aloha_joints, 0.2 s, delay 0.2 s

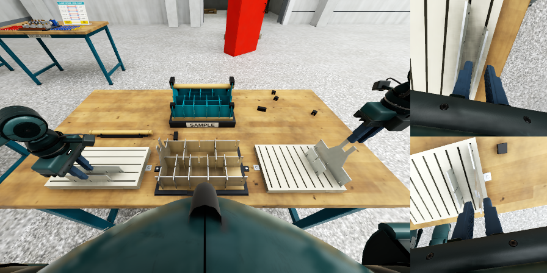R joints 115 83 -113 99 -87 92 -165, 397 -473 177, 0 0 -100, 0 -100 0, 16. L joints 74 89 -84 124 84 -82 -54, 327 380 98, 0 0 -100, -100 0 0, 20. Torso joints 442. Base. Head 0 48. Camera 108 0 508, 67 0 -74, 0 -100 0
[1.289, 1.554, -1.469, 2.173, 1.467, -1.424, -0.942, 0.19, 2.015, 1.453, -1.967, 1.735, -1.514, 1.604, -2.873, 0.15, 0.442, 0.000, 0.000, 0.000, -0.001, 0.837]

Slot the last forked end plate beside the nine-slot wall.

[1.289, 1.554, -1.469, 2.173, 1.467, -1.424, -0.942, 0.19, 1.913, 1.453, -2.006, 1.739, -1.547, 1.470, -2.869, 0.15, 0.442, 0.000, 0.000, 0.000, -0.001, 0.837]
